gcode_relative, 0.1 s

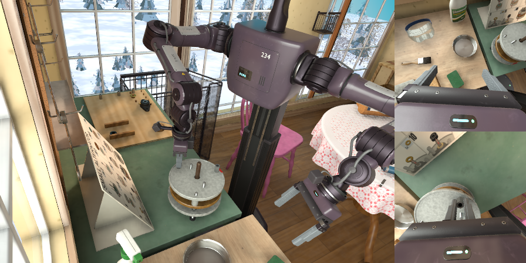R 466 -34 155, 0 0 -100, -74 -68 0, 16. L 492 394 259, 44 -36 -83, -64 -77 0, 110. Base. Camera 1032 480 836, -64 -51 -57, -67 73 11

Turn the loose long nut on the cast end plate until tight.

T1 G91 G1 X0.0 Y0.0 Z0.0 A0.0 B0.0 C-12.1 S0.1
